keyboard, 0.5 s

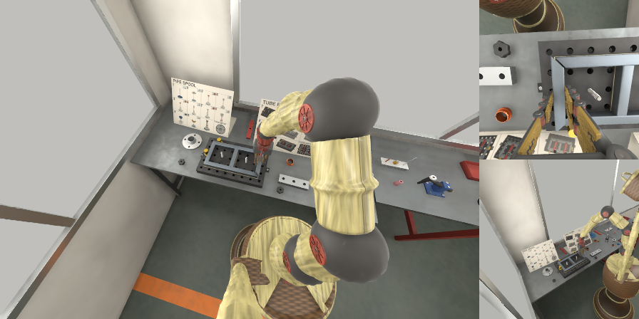R 117 802 436, 0 100 0, -97 1 25, 24. Base. Camera 891, 0 87 49, 100 0 0

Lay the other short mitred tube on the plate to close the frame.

> a4 f17 w1 x12
